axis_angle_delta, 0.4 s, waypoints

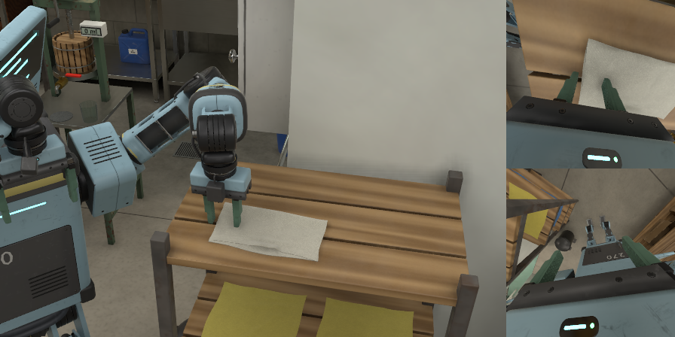R 296 37 1424, 0 0 -100, 0 -100 0, 110. L 384 369 1314, -2 7 -100, 75 66 3, 45. Camera 1260 -143 2078, -70 47 -54, 55 84 1

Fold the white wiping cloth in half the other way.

right position: 0.0 0.1 0.0; rotation: -0.19 -0.81 -0.55 0.2
left position: 0.9 0.6 -0.4; rotation: -0.53 0.77 0.36 0.2; gripper: 1.9
